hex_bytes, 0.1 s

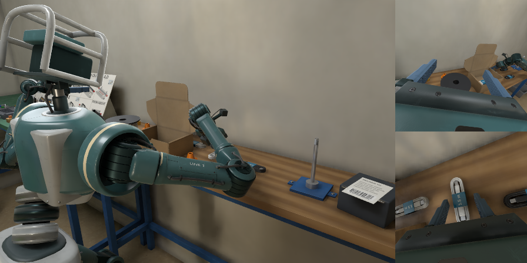R 74 429 1071, 36 81 46, 72 7 -69, 59. L -485 192 1236, 92 7 39, 38 10 -92, 110. Base. Camera 463, -1 32 95, 100 3 0

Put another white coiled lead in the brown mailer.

7F280383880080080076C800800800800800800000800800800
